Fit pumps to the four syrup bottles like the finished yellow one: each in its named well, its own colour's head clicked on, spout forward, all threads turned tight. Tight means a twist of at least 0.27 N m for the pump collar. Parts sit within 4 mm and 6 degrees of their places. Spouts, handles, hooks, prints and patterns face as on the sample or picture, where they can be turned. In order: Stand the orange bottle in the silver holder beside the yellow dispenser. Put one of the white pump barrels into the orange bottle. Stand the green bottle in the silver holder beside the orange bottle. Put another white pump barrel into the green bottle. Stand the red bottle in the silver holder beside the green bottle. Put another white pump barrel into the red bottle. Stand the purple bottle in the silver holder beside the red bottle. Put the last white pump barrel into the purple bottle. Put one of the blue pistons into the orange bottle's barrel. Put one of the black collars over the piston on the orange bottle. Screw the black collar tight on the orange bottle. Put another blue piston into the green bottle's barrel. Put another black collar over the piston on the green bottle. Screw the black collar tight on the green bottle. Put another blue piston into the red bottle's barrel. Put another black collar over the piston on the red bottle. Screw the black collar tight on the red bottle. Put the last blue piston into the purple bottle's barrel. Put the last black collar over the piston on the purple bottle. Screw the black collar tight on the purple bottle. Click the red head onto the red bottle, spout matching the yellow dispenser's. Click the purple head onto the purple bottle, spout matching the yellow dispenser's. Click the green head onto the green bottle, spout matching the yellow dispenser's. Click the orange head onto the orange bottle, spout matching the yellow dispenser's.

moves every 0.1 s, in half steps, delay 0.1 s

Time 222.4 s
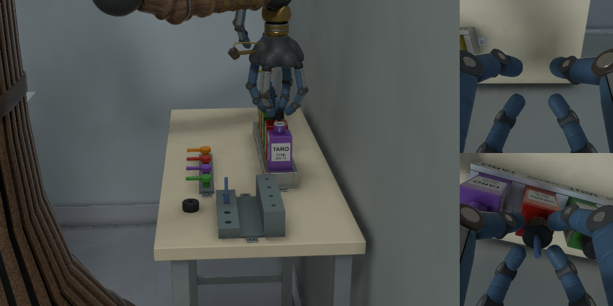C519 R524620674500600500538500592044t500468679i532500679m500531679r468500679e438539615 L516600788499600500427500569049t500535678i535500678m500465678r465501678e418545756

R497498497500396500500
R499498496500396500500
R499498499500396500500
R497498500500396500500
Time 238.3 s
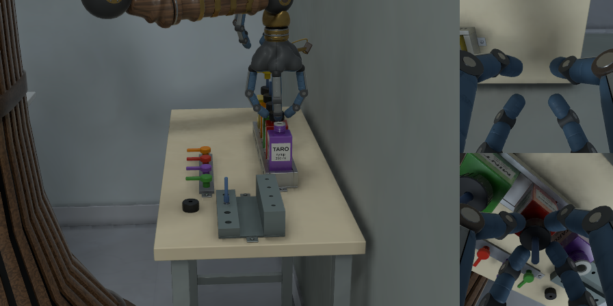C519 R525622674501600500492500400039t500468678i529498678m504527678r472503677e431542627 L516600788499600500427500569049t500535678i535500678m500465678r465501678e418545756

R497452497i503501501m498505501r497499501
R497438497501498501500t500500501i502501501m497504501r498498501
R496438493501490501500i502501501m497504501r498498501
R492448485499478501500r498498501
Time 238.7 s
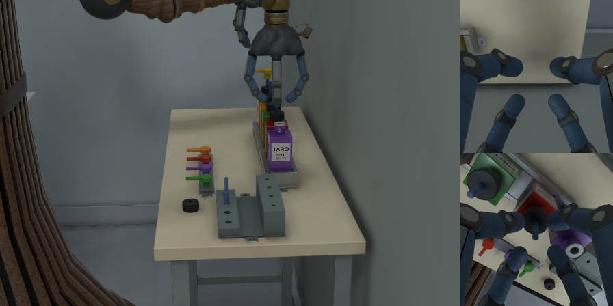C519 R524611674501600501494501400044t500468678i532499679m502531678r469501678e430543627 L516600788499600500427500569049t500535678i535500678m500465678r465501678e418545756

R480472466499464501500i501501500
R472494445500450500500
R464512427500436500500
R459520421499428501500
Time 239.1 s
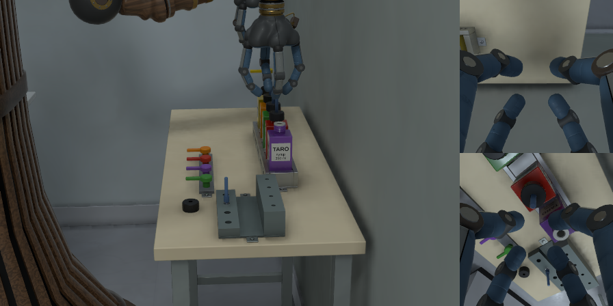C519 R519607663501600501532501405046t500467679i533500679m501533679r467500679e422546623 L516600788499600500427500569049t500535678i535500678m500465678r465501678e418545756

R460522423499426501500
R463522429500424500500
R465524432500424500500
R465524432497426500500
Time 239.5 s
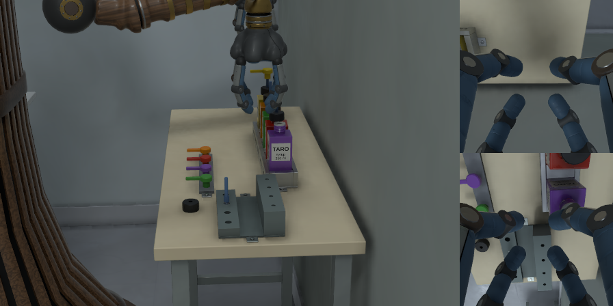C519 R512611649500600501574501433046t500467679i533500679m501533679r467500679e412548620 L516600788499600500427500568049t500535678i535500678m500465678r465501678e418545756

R467520433497426500500
R465520435499426501500
R465520435500426500500
R464522433499428499500
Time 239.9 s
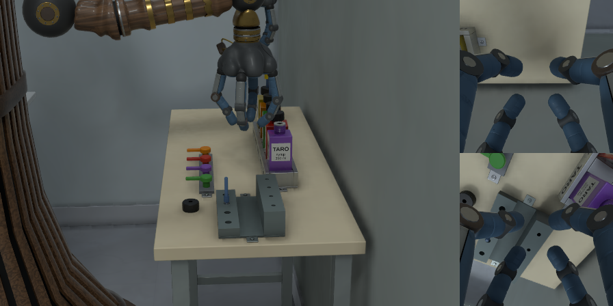C519 R503617633500600501599500490046t500467679i533500679m501533679r467500679e400551620 L516600788499600500427500568049t500535678i535500678m500465678r465501678e418545756

R464522433497430500500
R465522432499430501500
R467524433500432500500
R468526437500438500500
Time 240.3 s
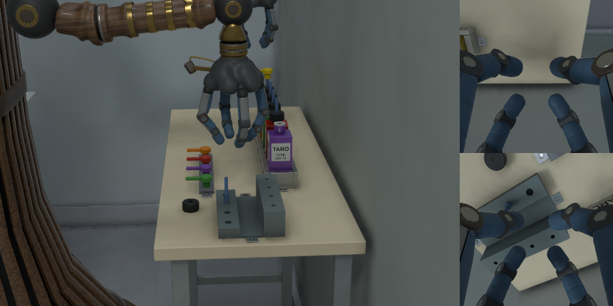C519 R497621620500600501593500536046t500467679i533500679m501533679r467500679e393551621 L516600788499600500427500568049t500535678i535500678m500465678r465501678e418544756

R471528448497450500500
R478530463497462500500
R487530480500472500500
R495524491500482500500
